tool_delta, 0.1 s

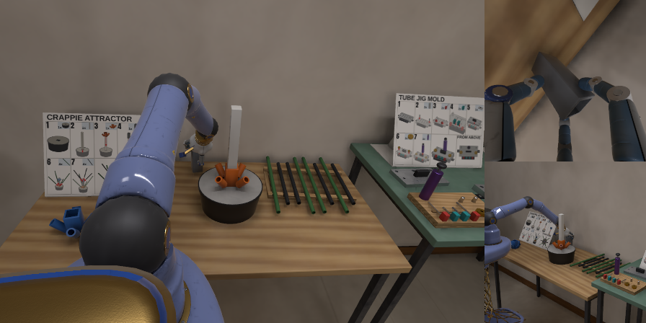R -136 600 997, -21 76 61, -23 -65 73, 54, tips 0 -43 147, 28 14 147, -27 14 147. Base. Camera 704, 5 53 84, 100 -8 0

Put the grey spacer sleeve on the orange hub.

R510518466498497509485t500500500i488498497m512498496 B500500500
